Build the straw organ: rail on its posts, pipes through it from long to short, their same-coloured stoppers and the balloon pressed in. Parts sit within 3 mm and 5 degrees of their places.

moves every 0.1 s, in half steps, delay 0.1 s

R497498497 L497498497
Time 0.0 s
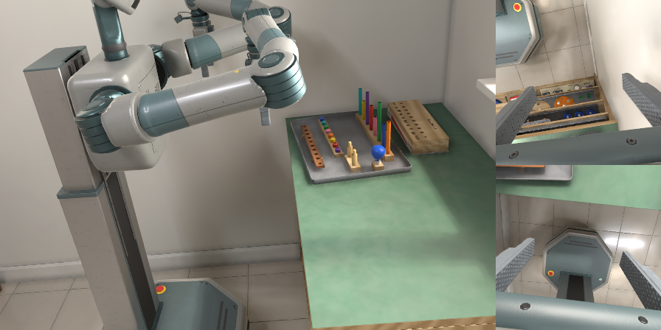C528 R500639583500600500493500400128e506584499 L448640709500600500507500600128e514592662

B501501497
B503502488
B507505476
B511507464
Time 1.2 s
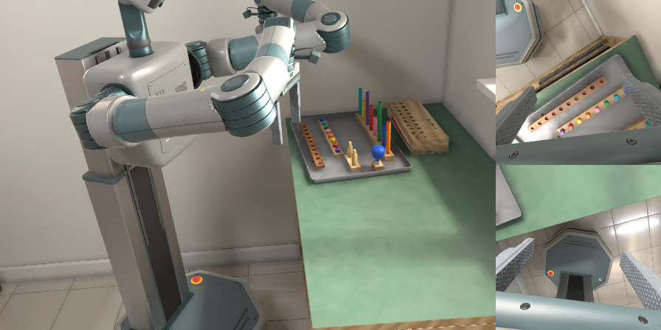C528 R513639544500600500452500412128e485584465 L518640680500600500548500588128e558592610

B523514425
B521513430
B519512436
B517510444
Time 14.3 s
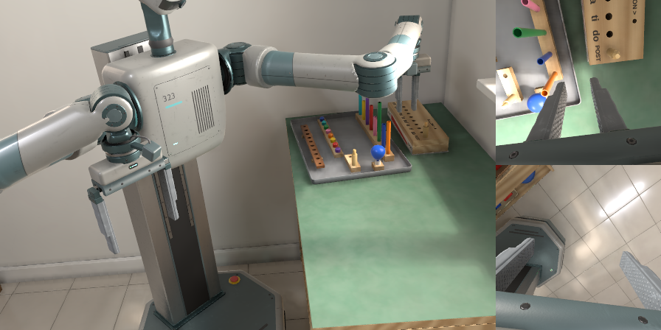C528 R433639448500600500427500432128e354595430 L608664620501600500600499501036e566605544

L367508458500496503500
L370514461500496503500
L378522463500496503500
L393530468
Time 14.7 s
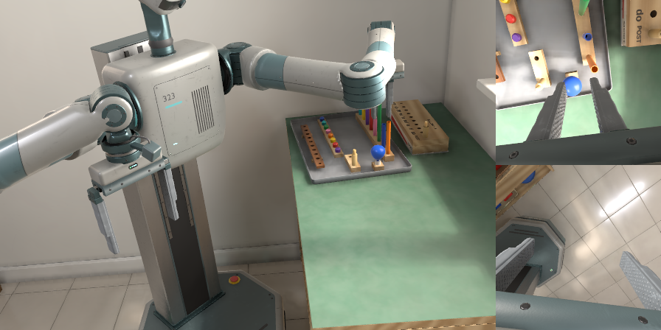C528 R433639448500600500427500432128e354595430 L586665612501600500600499503036e555607532

L410540474
L429550480500498503500
L449560488500496503500
L466566493
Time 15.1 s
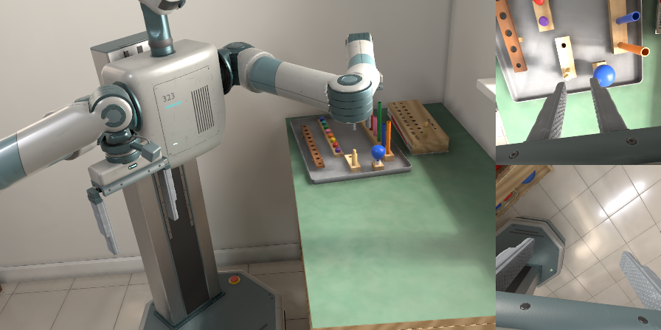C528 R433639448500600500427500432128e354595430 L571672607501600500600499505036e548613526

L480562498
L492552500
L497534503
hold
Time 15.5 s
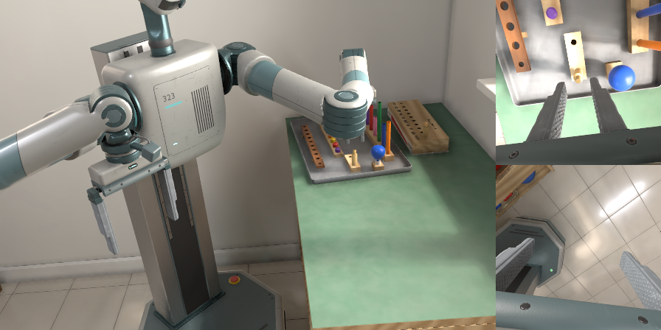C528 R433639448500600500427500432128e354595430 L567682606500600500600500506036e546621525

hold
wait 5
L502500504
hold
hold
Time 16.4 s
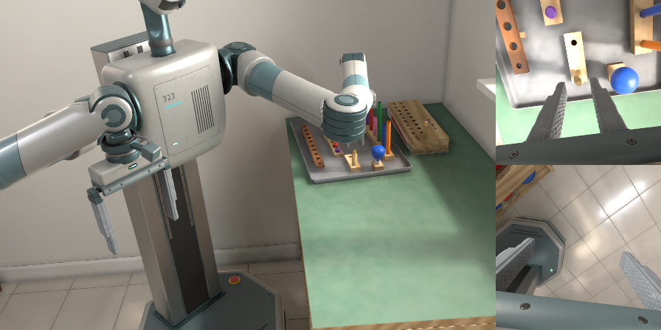C528 R433639448500600500427500432128e354595430 L568684607500600500600500506036e546622526

hold
L500512503
L500524503
L499540501
L500546500
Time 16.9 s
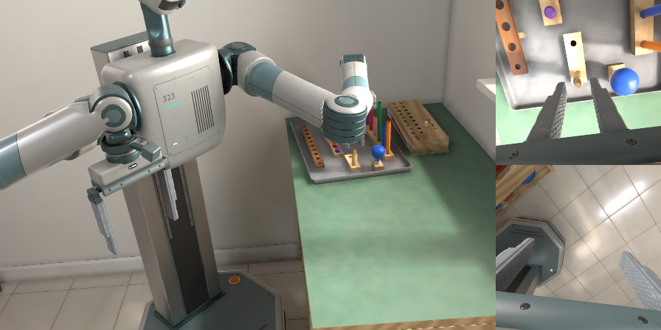C528 R433639448500600500427500432128e354595430 L568686607500600500600500506036e545625526

L501552501
L500552503
L500546503
L499538501
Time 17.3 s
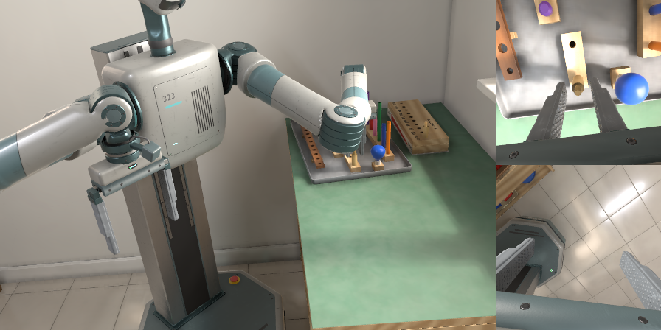C528 R433639448500600500427500432128e354595430 L568695607500600501600500506036e543631526

L499524501
hold
L500504503
L500500503500500500464
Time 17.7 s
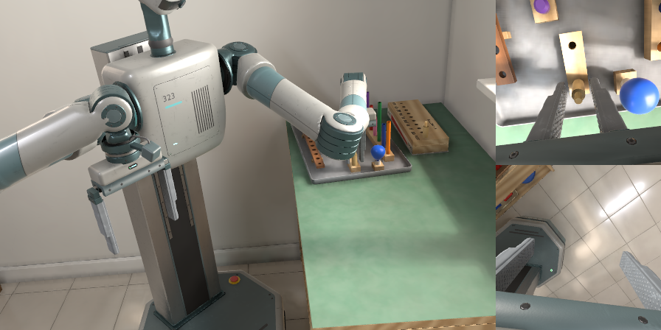C528 R433639448500600500427500432128e354595430 L567699607500600500600500506036e542634526

hold
hold
hold
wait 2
L500482503
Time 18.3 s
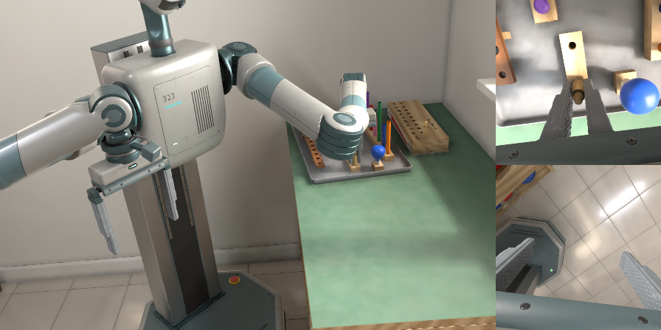C528 R433639448500600500427500432128e354595430 L568699607500600501600500506017e542634526

L500462503499498499500
L502432504499492499500
L502410504499484501500
L505388510499474501500
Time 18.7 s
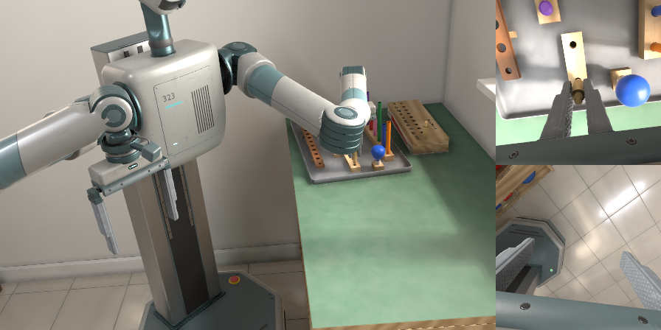C528 R433639448500600500427500432128e354595430 L568690607501600500600499510017e545627526

L508376515499468501500
L515370525500466500500
L521372536500464500500
L532380551500464503500
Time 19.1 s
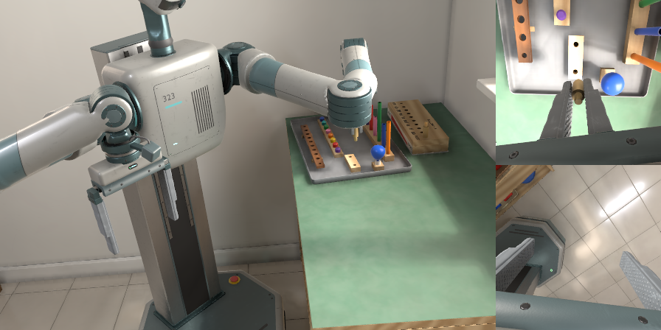C528 R433639448500600500427500432128e354595430 L570668610501600500596499529017e551609529

L543392568499464501500
L556414587500464500500
L564438601500464500500
L570464609500464500500
